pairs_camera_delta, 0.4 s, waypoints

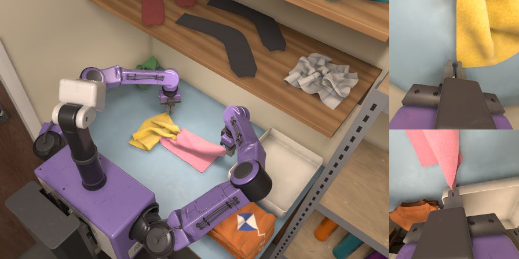R 144 91 1337, -2 65 76, 65 -57 51, 2. L -118 -90 1583, -6 63 77, -98 12 -18, 11. Base. Camera 1189, 4 -64 -76

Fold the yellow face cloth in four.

R: position x=+0 y=+0 z=+0 grip=-1 | L: position x=+9 y=-6 z=-11 grip=+29 | base forward=+0 left=+0 turn_left=+0.0
